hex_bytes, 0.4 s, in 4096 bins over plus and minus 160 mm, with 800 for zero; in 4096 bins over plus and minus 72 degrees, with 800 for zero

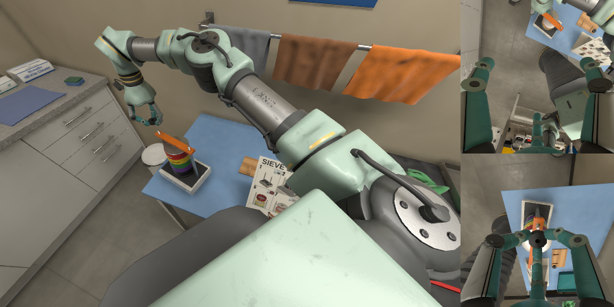R -285 411 472, 1 100 0, 82 -1 58, 25, tips 0 -20 146, 19 11 146, -18 11 146. L -298 -1 270, 0 100 0, 85 0 53, 142, tips 0 82 147, 71 -41 147, -71 -41 147. Base. Head -32 52. Camera 1531, 0 79 61, 100 0 0

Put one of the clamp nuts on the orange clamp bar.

7FE804850800800800EC4800800800800800800800800800800800800800800800000800800800800800800800800800800800800800800
